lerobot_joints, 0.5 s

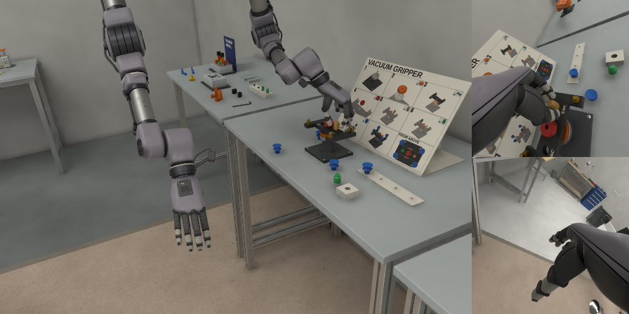R joints 43 -5 10 164 17 -164, 615 -96 43, 0 0 -100, 100 0 0, 96, tips 15 -12 123, 26 105 124, 5 106 125, -16 106 122, -40 102 103. L joints -23 14 105 -20 -62 66, 322 414 129, 0 -1 -100, -63 -78 1, 23, tips 15 -28 125, 22 -66 125, 5 -65 125, -11 -40 66, -27 -37 59. Torso joints 715. Base. Camera 1408 -143 640, -87 17 -46, 23 97 -8
{"right_j1.pos": 43.1, "right_j2.pos": -4.6, "right_j3.pos": 10.0, "right_j4.pos": 163.8, "right_j5.pos": 16.8, "right_j6.pos": -164.0, "right_grip.pos": 100, "right_thumb_x.pos": 15.0, "right_thumb_y.pos": -12.0, "right_thumb_z.pos": 123.1, "right_index_x.pos": 25.9, "right_index_y.pos": 105.4, "right_index_z.pos": 124.4, "right_middle_x.pos": 5.0, "right_middle_y.pos": 106.2, "right_middle_z.pos": 125.3, "right_ring_x.pos": -16.1, "right_ring_y.pos": 106.2, "right_ring_z.pos": 121.7, "right_little_x.pos": -39.7, "right_little_y.pos": 102.0, "right_little_z.pos": 103.2, "left_j1.pos": -23.3, "left_j2.pos": 13.6, "left_j3.pos": 104.6, "left_j4.pos": -20.4, "left_j5.pos": -61.6, "left_j6.pos": 65.6, "left_grip.pos": 24, "left_thumb_x.pos": 15.0, "left_thumb_y.pos": -27.8, "left_thumb_z.pos": 124.6, "left_index_x.pos": 22.1, "left_index_y.pos": -65.7, "left_index_z.pos": 125.4, "left_middle_x.pos": 5.0, "left_middle_y.pos": -65.5, "left_middle_z.pos": 124.9, "left_ring_x.pos": -11.3, "left_ring_y.pos": -40.0, "left_ring_z.pos": 65.5, "left_little_x.pos": -27.0, "left_little_y.pos": -37.3, "left_little_z.pos": 59.1, "t1.pos": 715.2, "forward.pos": 0.0, "left.pos": 0.0, "turn_left.pos": 0.0}

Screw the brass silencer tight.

{"right_j1.pos": 43.0, "right_j2.pos": -4.6, "right_j3.pos": 10.3, "right_j4.pos": 164.0, "right_j5.pos": 16.9, "right_j6.pos": -164.1, "right_grip.pos": 100, "right_thumb_x.pos": 15.0, "right_thumb_y.pos": -11.9, "right_thumb_z.pos": 123.1, "right_index_x.pos": 25.9, "right_index_y.pos": 105.4, "right_index_z.pos": 124.4, "right_middle_x.pos": 5.0, "right_middle_y.pos": 106.2, "right_middle_z.pos": 125.3, "right_ring_x.pos": -16.1, "right_ring_y.pos": 106.2, "right_ring_z.pos": 121.8, "right_little_x.pos": -39.7, "right_little_y.pos": 102.0, "right_little_z.pos": 103.2, "left_j1.pos": -5.2, "left_j2.pos": 5.9, "left_j3.pos": 90.5, "left_j4.pos": -28.8, "left_j5.pos": -98.5, "left_j6.pos": 109.3, "left_grip.pos": 24, "left_thumb_x.pos": 15.0, "left_thumb_y.pos": -27.8, "left_thumb_z.pos": 124.6, "left_index_x.pos": 21.7, "left_index_y.pos": -65.1, "left_index_z.pos": 125.3, "left_middle_x.pos": 5.0, "left_middle_y.pos": -64.8, "left_middle_z.pos": 124.8, "left_ring_x.pos": -11.5, "left_ring_y.pos": -40.1, "left_ring_z.pos": 64.8, "left_little_x.pos": -27.3, "left_little_y.pos": -37.4, "left_little_z.pos": 58.8, "t1.pos": 715.2, "forward.pos": 0.0, "left.pos": 0.0, "turn_left.pos": 0.0}
